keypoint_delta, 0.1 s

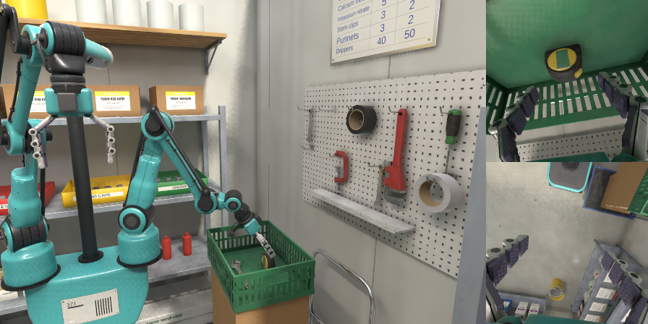R -360 126 640, 0 100 0, 93 0 37, 116. L 88 571 1118, 50 85 17, -32 0 95, 98. Camera 1557, 0 19 98, 100 1 0

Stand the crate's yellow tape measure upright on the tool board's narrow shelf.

R500500500500500500500500500 L503507501
